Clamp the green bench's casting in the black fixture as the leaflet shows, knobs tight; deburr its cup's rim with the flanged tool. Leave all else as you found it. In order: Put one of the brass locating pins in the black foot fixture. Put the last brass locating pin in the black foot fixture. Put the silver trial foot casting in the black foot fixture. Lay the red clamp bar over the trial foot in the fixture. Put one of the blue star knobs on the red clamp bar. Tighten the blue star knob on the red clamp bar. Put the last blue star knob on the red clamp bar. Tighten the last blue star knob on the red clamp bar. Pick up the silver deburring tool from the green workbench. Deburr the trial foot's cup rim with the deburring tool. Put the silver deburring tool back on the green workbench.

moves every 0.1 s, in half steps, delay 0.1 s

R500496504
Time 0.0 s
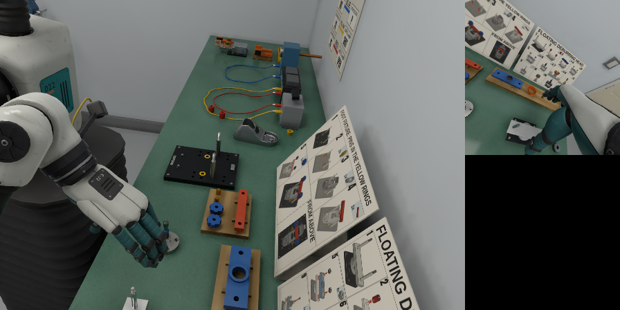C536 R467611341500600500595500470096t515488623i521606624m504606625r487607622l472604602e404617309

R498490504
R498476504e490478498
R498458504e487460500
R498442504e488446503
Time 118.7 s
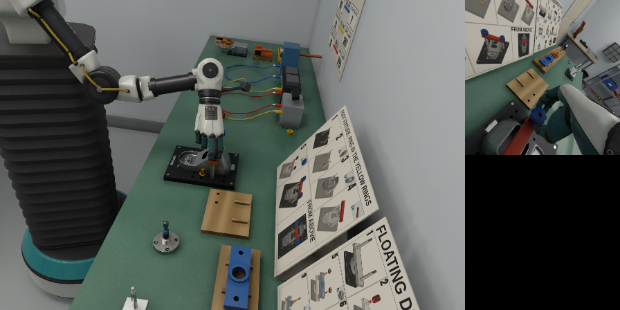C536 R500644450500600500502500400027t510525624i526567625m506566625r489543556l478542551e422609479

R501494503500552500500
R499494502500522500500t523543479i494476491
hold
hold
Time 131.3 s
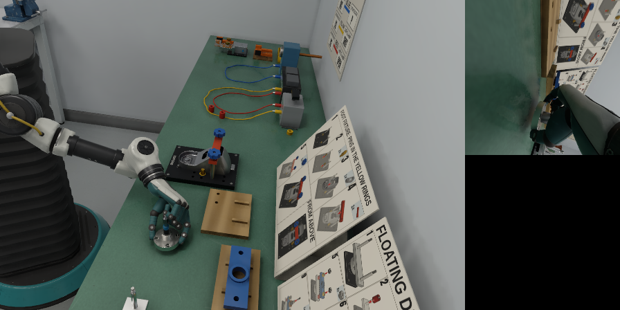C536 R475663391491565425599499488037t515511624i513582625m506545563r490543556l478541551e377613429

R488456541570498493500
R487468542575498491500
R489474543577500492500
R487480542577500492500t500537491
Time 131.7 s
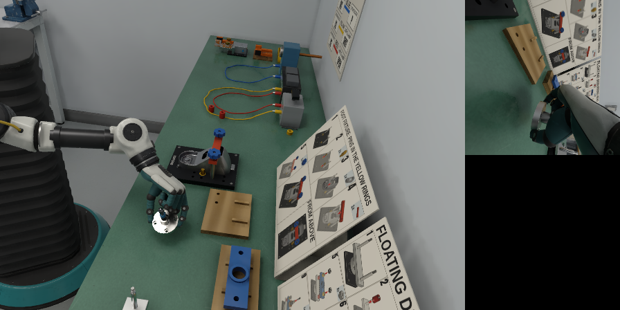C536 R473658398496590456599499489037t515511624i513582625m506545563r490543556l478541551e371606411

R487482542579500492500
R487484542579500492500
R487488542579500492500
R489494539574502493500
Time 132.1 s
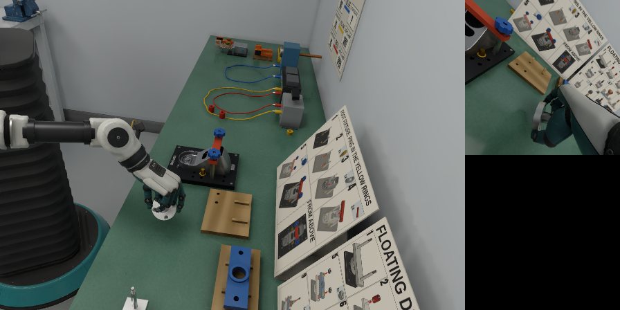C536 R471656410501599511599500489037t513512624i513582625m506545563r490543556l478541551e367591395

R490496531563502492500
R492498527554502492500
R493498525549502494500
R494500522545502494500
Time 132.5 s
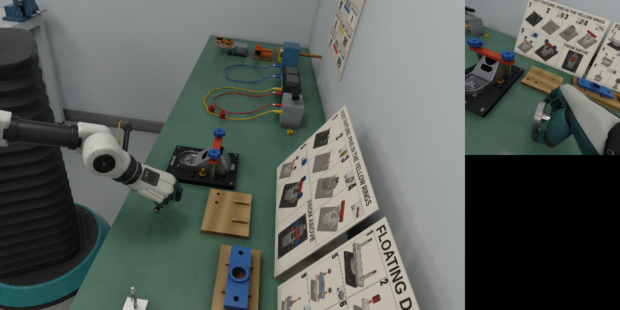C536 R469656416506590544599500489037t512512624i513582625m506545563r490543556l478541551e367584391

R493502521540500494500
R493504521537500495500
R493508523539500496500
R493520525539500496500
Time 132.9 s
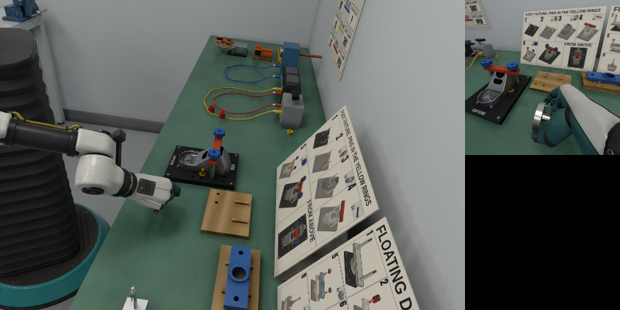C536 R468658421509572568599500488037t512512624i513582625m506545563r490543556l478541551e369585392

R495528524535500496500
R496532518521500497500
R498524510
R497512505
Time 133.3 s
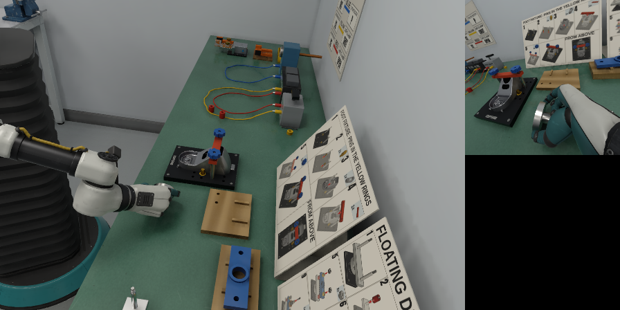C536 R468663424510560579599499488037t512512624i513582625m506545563r490543556l478541551e372593398

hold
hold
R499500502t503523497i504477497
Rt500504500i500496500
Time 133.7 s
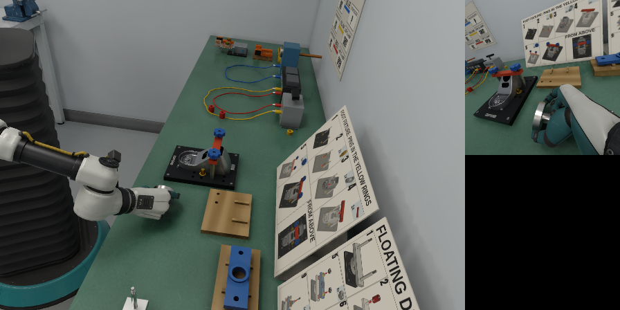C536 R468664424510560579599499488037t512512624i514582625m506545563r490543556l478541551e372593399

Rt499498500i499502500
Rt499497500i499504500
Rt500492500i500507500m500500502r500499501l500499501
Rt502486500i501514500m500499505r500499502l501498503
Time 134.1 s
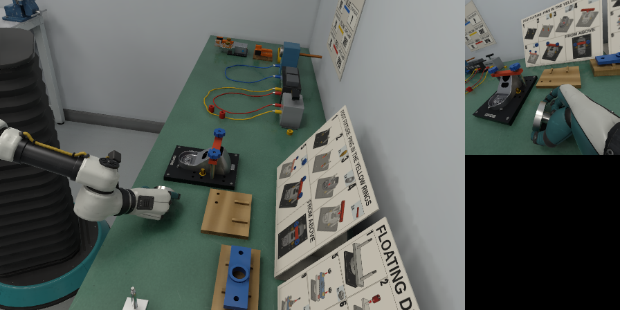C536 R468664424510560579599499488044t512507624i513587625m506545564r490543556l478541551e372593399

Rt502490500i501510500m500500506r500498506l501498505
Rt502496500i501503500m500500506r500499504
R499494502495500502500t501501500m500500506r500499507
R500490500480500504500i501498500r500499505l500500502
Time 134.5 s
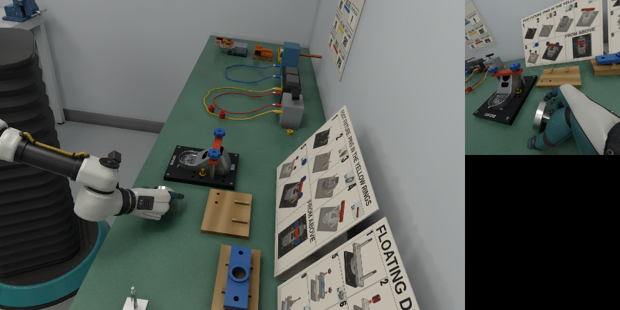C536 R468664424510561579599500488057t514498624i514596625m506544570r490541561l479539556e372593399

R499486502467500504500m500499503r500499503
R498484504463500503500r500500502l500500502
R499486506465500504500
R501490507468502503500r500500501l500500502
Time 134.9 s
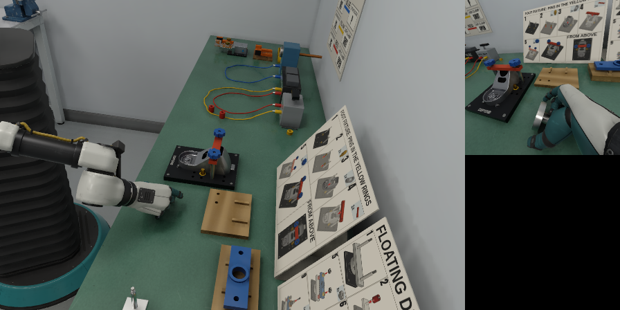C536 R468663424508577564599500488055t515499624i515594625m506543574r490540566l478539558e367591395

R503490508465502504500
R500490509463500505500
R500488509458500505500l501500501
R500490509456500504500
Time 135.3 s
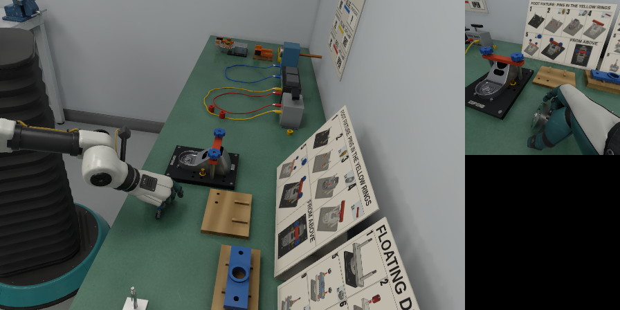C536 R468662424505590543599500488055t515499624i515594625m506543574r490540566l478539559e364594397

R501488512449500505500
R501488516435500507500
R504484520423500508500
R504486524416500509500
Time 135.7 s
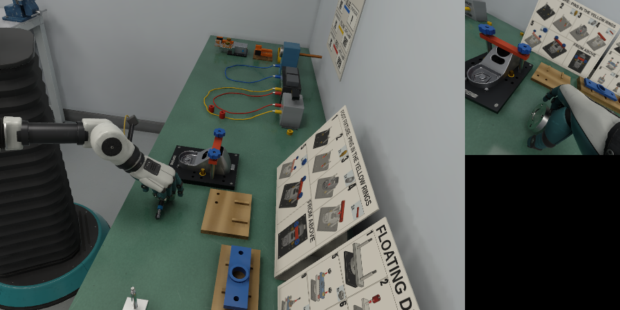C536 R468661425501600506599500488055t515499624i515594625m506543574r490540566l479539560e364605407

R504488529413502510500
R503494532413502510500
R503496532415500511500
R501500531422498512500
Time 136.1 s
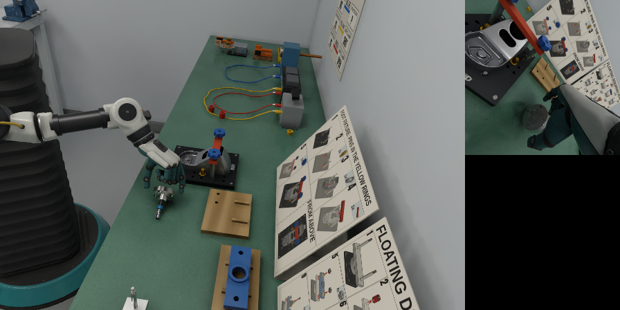C536 R469659427496591459599499486055t515499624i515594625m506543574r490540566l479539560e369620436

R501504531429498511500
R501508527439500509500
R501506522451500506500
R500502513470498504500
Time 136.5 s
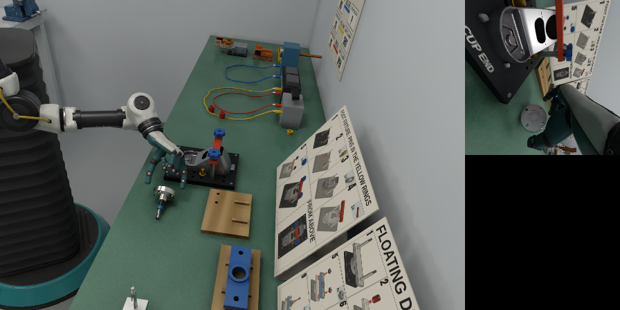C536 R469659431490564424599500487055t515499624i515594625m506543574r490540566l479539560e373621454

R500498504488498501500
hold
hold
R497498501
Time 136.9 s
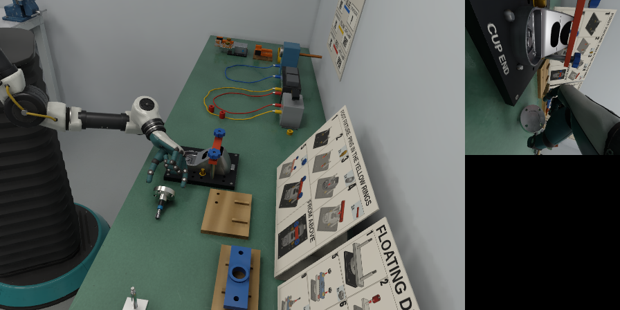C536 R469659432490557419599500488055t515499624i515594625m506543574r490540566l479539560e373621456

Ri500501500m500500502
Rt500497500i502504500m499502515r500499506l500499502
Rt500493499i504508499m498515536r499505532l501498519
Rt501490499i505509499m498547546r495534553l498514541
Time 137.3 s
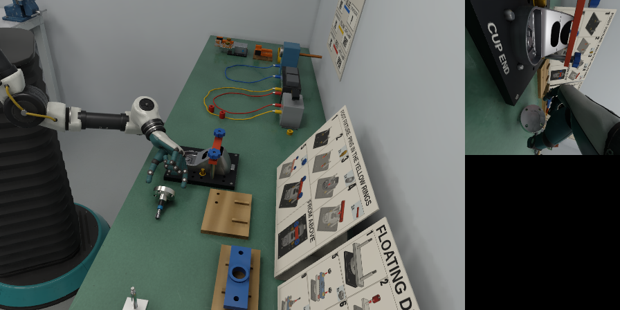C536 R469659432490557419599499488066t515494624i518600625m505550601r488539587l480536572e373621456

Ri504507499m499559534r497557547l493547544
Rm500541514r499555523l492566522
Rm500521501r499535503l493551501
Rt500499500m500509500r501517498l500521494
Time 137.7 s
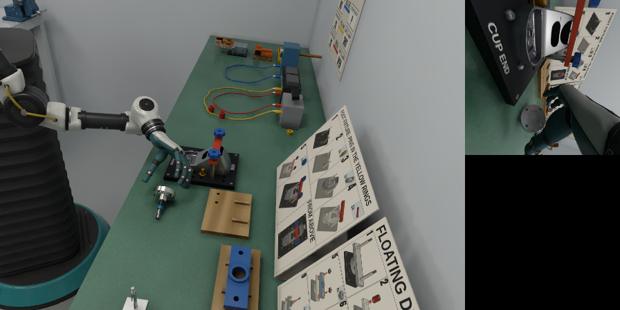C536 R469659432490557419599500488096t515488623i521606624m504600626r487598623l471598606e373621456

Rm500506500l501507497
Rr500504499
Rl500501500
R497498501t500509501i500492501m500494499r500494500l500497502
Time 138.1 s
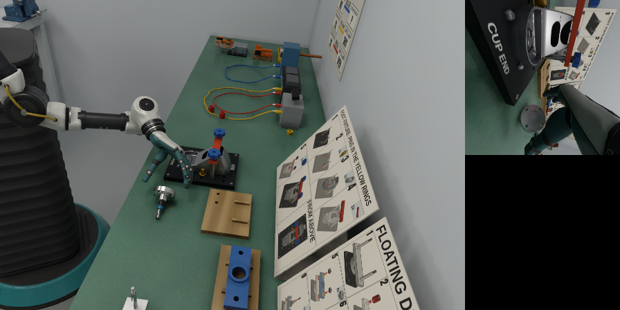C536 R469659432490557419599500488096t516488623i521606624m504606626r488607622l472604602e373621456

R497508496498502499500i500491501m500488499r500488500l500492504
R498520490497502501500t499508501i500492501m500489500r500489500l500492504
R498524486497502501500t499505500i500495500r500495500l500498501
R500520482t500505501m500499501r500498500l500498501
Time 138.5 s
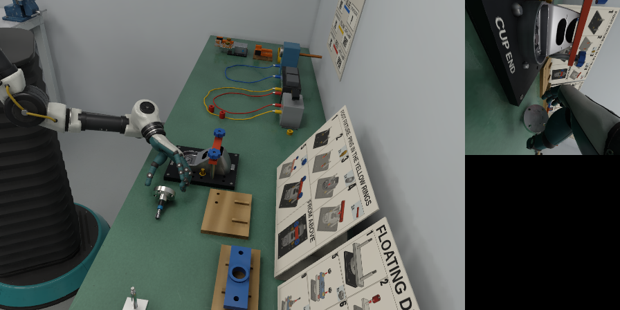C536 R469663430489556418599500487081t515498624i521594625m504594625r488595622l472597606e374621456

R496516480t500514501i500493501m500498500
R495512482t500505501i500498501
R494506489t500498500i500501500m500499500
R498500495t500493499
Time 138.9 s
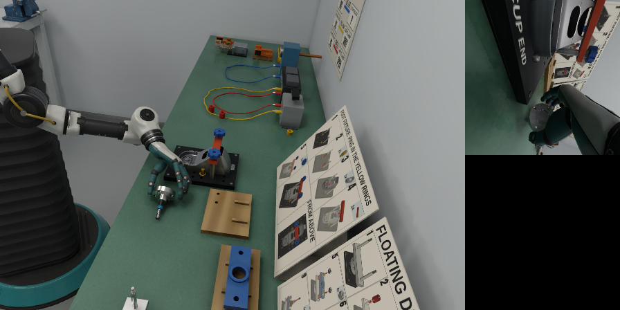C536 R469666427489556418599500486075t515503625i521592626m504593625r488594622l472595607e374621454

hold
hold
hold
Rt500505500i500496500m500495500r500495500l500498501
R498496504
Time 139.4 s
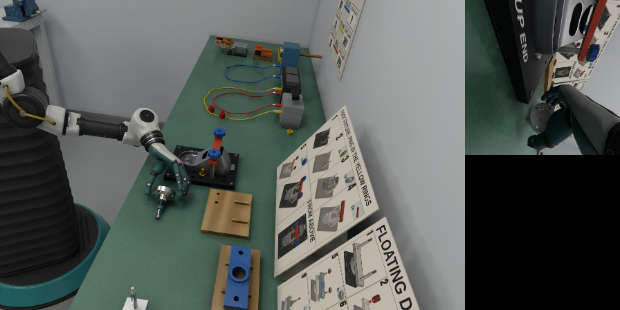C536 R469666426489556418599500487077t515501624i521593626m504592626r488593622l472595607e374621454

Rt500505500i500496500m500495500r500495500l500497501
Rt500505500i500496500m500495500r500495500l500496501
Rt500504500i500496500m500495500r500495500
Rt500504500i500496500m500495500r500495500l500493501
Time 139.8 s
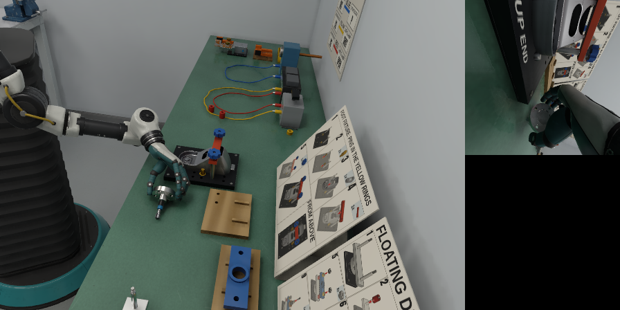C536 R469666427489556418599500487064t515507624i521587625m504585626r488586622l472590609e374621454

Rt500504500i500495500m500495500r500495500l500493501
Rt500504500m500495500r500495500l500494500
Rt500499500i500495500m500500499r500495500l500495500
Rt500499500i500495500m500501500r500495500l500496500
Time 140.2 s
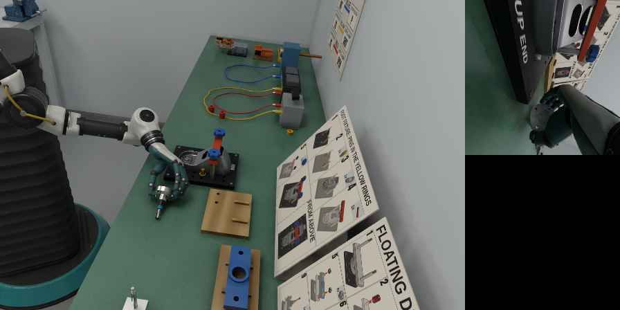C536 R469666427489556418599500487059t515509624i521582626m504583626r488580622l472582609e374621454

Ri500495500r500495500l500495500
Rt500502500i501500500r500498500l500499500
Rt501516499i500495499m500496499
Rt502530495i500488498m500492498r500498500
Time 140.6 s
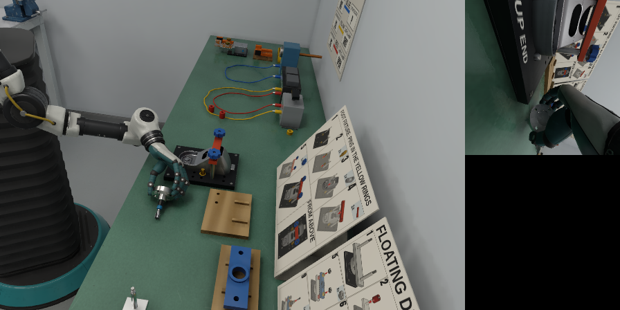C536 R469666427489556418599500487058t515509624i521580625m504583625r488577622l472579609e374621454

Rt502537492i499481497m500490498r500495499
Rm500490498r500494499
Rt501536492i499478496m500487498l500497500
Rr501494499
Rt501536491
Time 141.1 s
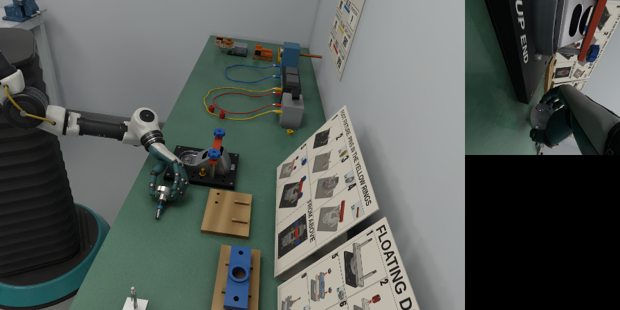C536 R469666427489556418599500487054t516512624i521579625m504582625r487577622l472576609e374621454

Rr501494499
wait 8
R499486502
R497468501
R500444509506500501500t500537491m501488498
R502428525518502500500
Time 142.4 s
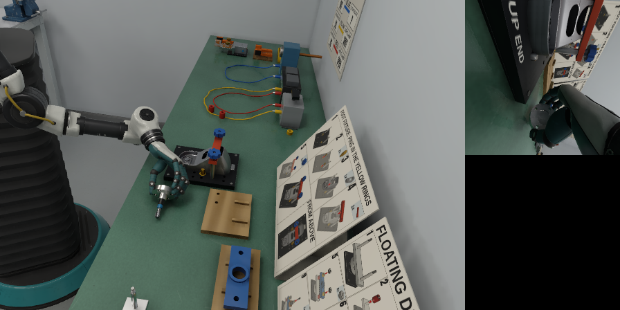C536 R469663427489556418599500486054t516512624i521579625m504582625r487577622l472576609e373621453

R507422547537502497500
R508424568553502496500
R510430582564500495500
R512434587571502495500
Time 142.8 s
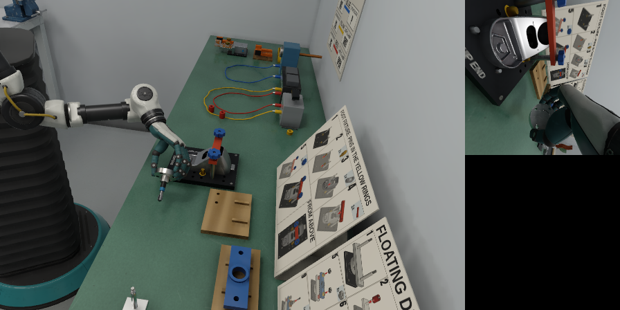C536 R470650437490576436599502486054t516512624i521579625m504582625r487577622l472576609e375620453

R512442587571502495500
R513448586571502495500
R511454585572502496500
R511460585573502494500
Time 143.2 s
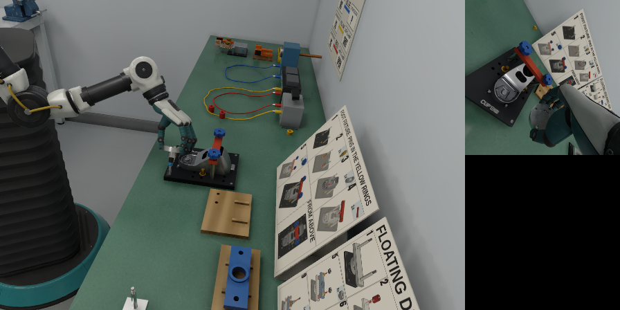C536 R473641455492597476599505487054t516512624i521578625m504582625r487577622l472576609e380618451

R511468580571502495500
R510482578566502496500
R507500561553502496500
R504522535532502497500
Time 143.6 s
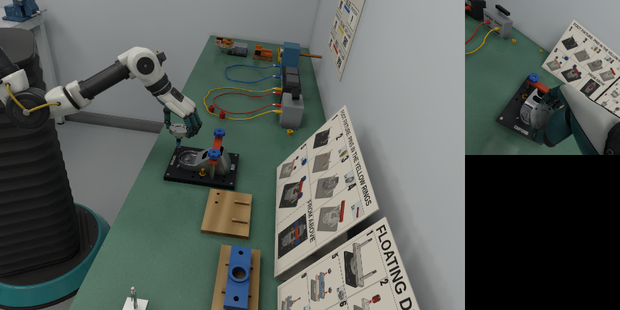C536 R475636472495598520599507489054t515512624i521578625m504582625r487577622l472576609e380617445

R500528513t500537491
R499518502
hold
hold
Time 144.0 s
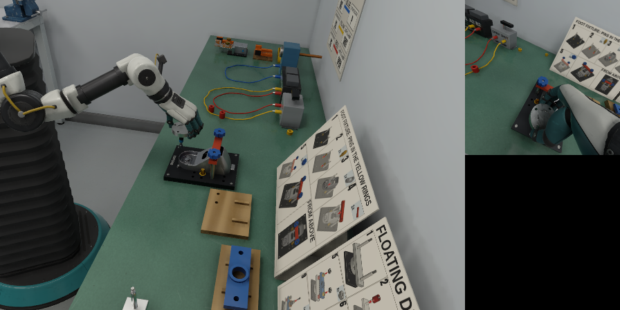C536 R476641475496595530599508489054t515512624i521578625m504582625r487577622l472576609e379617444

hold
R499506502
R499514502499500502500
R499520502
R500518500499500502500
